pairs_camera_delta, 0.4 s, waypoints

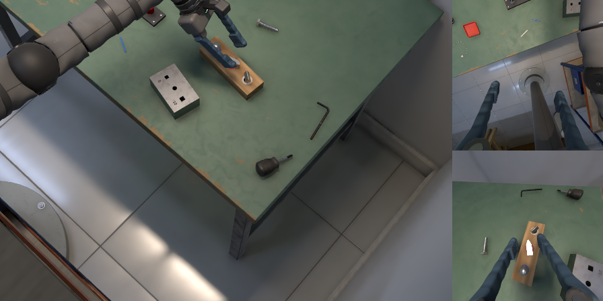R 17 -227 1396, 54 53 66, -41 84 -35, 44. L -486 -300 1181, -3 37 93, 33 88 -34, 124. Camera 1304, 3 -37 -93

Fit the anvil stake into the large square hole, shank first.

R: position x=+1 y=+9 z=+27 rotation rx=+0.1 ry=+0.2 rz=-0.8 grip=-14 | L: position x=+0 y=+0 z=+0
